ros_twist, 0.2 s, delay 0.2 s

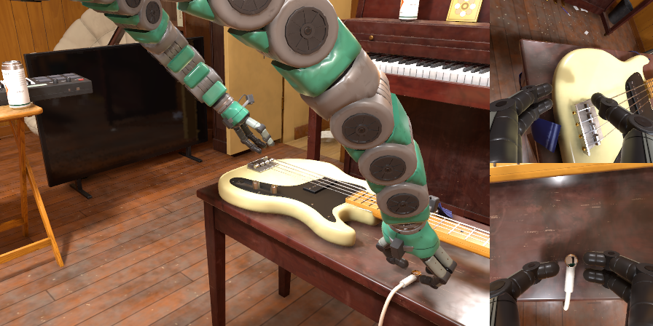R 863 -179 519, 43 15 -89, 33 -95 0, 27, tips 0 -23 129, 12 21 130, -12 21 130. L 852 403 584, 59 -39 -71, 0 -87 49, 51, tips 0 35 146, 12 -33 147, -12 -33 147. Camera 308 -663 1001, 38 85 -37, 91 -42 -1

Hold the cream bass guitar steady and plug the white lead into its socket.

right_twist: {linear: {x: 0.001, y: 0.001, z: -0.026}, angular: {x: 0.00, y: 0.00, z: 0.00}}
right_gripper: {position: 0.027}
right_thumb: {thumb_x: 0.000, thumb_y: 0.000, thumb_z: 0.000}
right_index: {index_x: 0.000, index_y: 0.000, index_z: 0.000}
right_middle: {middle_x: 0.000, middle_y: 0.000, middle_z: 0.000}
left_twist: {linear: {x: 0.000, y: 0.000, z: 0.000}, angular: {x: 0.00, y: 0.00, z: 0.00}}
left_gripper: {position: 0.051}
left_thumb: {thumb_x: 0.000, thumb_y: 0.000, thumb_z: 0.000}
left_index: {index_x: 0.000, index_y: 0.000, index_z: 0.000}
left_middle: {middle_x: 0.000, middle_y: 0.000, middle_z: 0.000}
